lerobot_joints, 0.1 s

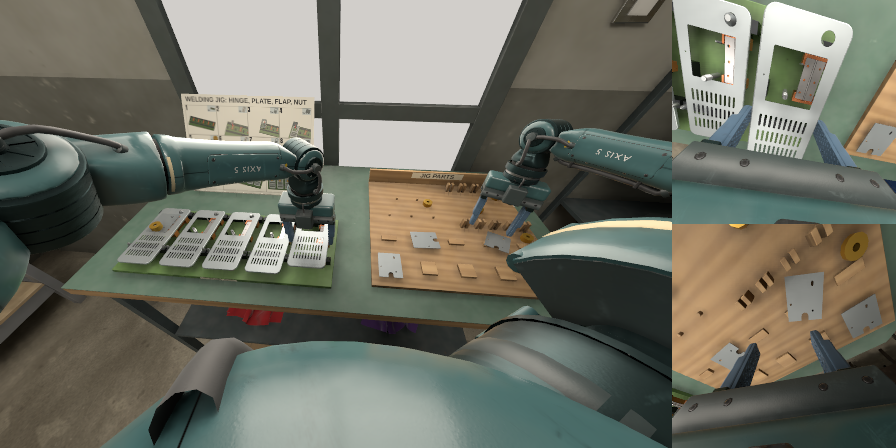R joints 75 100 -85 97 -80 89 51, 285 -543 87, -13 15 -98, -81 -58 1, 71. L joints 100 -14 -115 64 -68 71 43, 449 -130 72, 0 0 -100, -49 -87 0, 85. Torso joints 374. Base. Head -25 46. Camera 102 -34 483, 63 -30 -72, -43 -91 0
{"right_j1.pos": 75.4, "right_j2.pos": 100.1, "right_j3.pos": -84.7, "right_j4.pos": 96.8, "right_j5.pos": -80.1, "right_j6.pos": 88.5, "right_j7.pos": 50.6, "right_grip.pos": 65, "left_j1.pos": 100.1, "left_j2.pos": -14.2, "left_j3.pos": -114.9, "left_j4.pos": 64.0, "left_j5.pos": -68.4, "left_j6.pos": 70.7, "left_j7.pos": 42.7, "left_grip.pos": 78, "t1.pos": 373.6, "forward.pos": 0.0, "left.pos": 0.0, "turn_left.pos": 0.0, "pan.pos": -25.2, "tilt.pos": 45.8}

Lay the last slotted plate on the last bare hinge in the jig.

{"right_j1.pos": 72.6, "right_j2.pos": 99.6, "right_j3.pos": -86.0, "right_j4.pos": 90.4, "right_j5.pos": -83.5, "right_j6.pos": 85.2, "right_j7.pos": 49.5, "right_grip.pos": 65, "left_j1.pos": 100.2, "left_j2.pos": -14.2, "left_j3.pos": -114.8, "left_j4.pos": 64.1, "left_j5.pos": -68.4, "left_j6.pos": 70.7, "left_j7.pos": 42.6, "left_grip.pos": 68, "t1.pos": 373.6, "forward.pos": -0.1, "left.pos": 0.1, "turn_left.pos": 0.0, "pan.pos": -25.2, "tilt.pos": 45.8}
